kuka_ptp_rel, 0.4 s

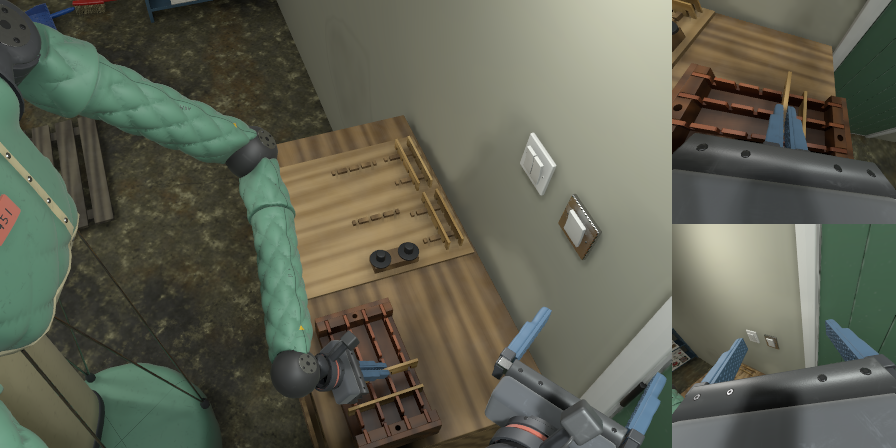R joints 45 32 -4 104 -100 66 -25, 879 -307 691, 65 75 -12, 76 -65 7, 110. L joints 43 17 -84 100 -10 -96 -84, 712 -79 96, 78 24 -58, 29 -96 0, 4. Torso joints 890. Camera 612 -566 1285, 1 58 -81, 100 -2 0

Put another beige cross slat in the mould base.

L: PTP_REL {A1 -0.23, A2 -0.19, A3 -0.13, A4 -0.34, A5 -0.64, A6 -0.27, A7 0.51}
L: GRIP(0.4)
